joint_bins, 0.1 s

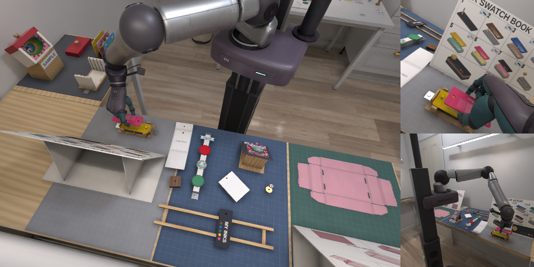R joints 28 87 -48 86 -75 -83 45, 377 -318 934, -4 20 -98, 95 32 3, 26, tips 15 18 125, 15 75 125, 6 45 63, -11 42 56, -22 42 50. Torso joints 929. Base. Camera 712 165 1644, -50 -24 -83, -49 87 4

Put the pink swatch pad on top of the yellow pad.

126 129 130 132 130 129 124 30 128 128 128 128 128 128 128 128 128 128 128 128 128 128 128 128 128 128 128
